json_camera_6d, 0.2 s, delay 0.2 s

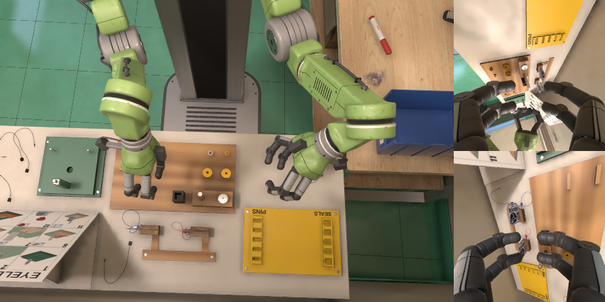R -177 75 828, -1 64 77, 16 -76 63, 23, tips 18 -20 131, 18 19 131, -18 19 130, -18 -19 130. L 99 56 796, -58 43 69, -3 84 -55, 40, tips 18 28 130, 18 -28 131, -18 -28 131, -18 28 131. Base. Camera 976, 0 -26 -97
{"right": {"position": [-0.177, 0.075, 0.828], "rotation": [-0.986, -0.133, 0.096, 0.164, -0.761, 0.628], "gripper": 0.023, "thumb": [0.018, -0.020, 0.131], "index": [0.018, 0.019, 0.131], "middle": [-0.018, 0.019, 0.130], "ring": [-0.018, -0.019, 0.130]}, "left": {"position": [0.099, 0.056, 0.796], "rotation": [0.813, 0.337, 0.474, -0.026, 0.836, -0.549], "gripper": 0.040, "thumb": [0.018, 0.028, 0.130], "index": [0.018, -0.028, 0.131], "middle": [-0.018, -0.028, 0.131], "ring": [-0.018, 0.028, 0.131]}, "base": [0.000, 0.000, 0.000]}

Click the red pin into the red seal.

{"right": {"position": [-0.183, 0.051, 0.823], "rotation": [-0.981, -0.148, 0.128, 0.195, -0.696, 0.691], "gripper": 0.023, "thumb": [0.018, -0.019, 0.131], "index": [0.018, 0.019, 0.131], "middle": [-0.018, 0.019, 0.130], "ring": [-0.018, -0.020, 0.130]}, "left": {"position": [0.099, 0.056, 0.796], "rotation": [0.814, 0.336, 0.474, -0.026, 0.836, -0.549], "gripper": 0.040, "thumb": [0.018, 0.029, 0.131], "index": [0.018, -0.028, 0.131], "middle": [-0.018, -0.028, 0.131], "ring": [-0.018, 0.028, 0.131]}, "base": [0.000, 0.000, 0.000]}
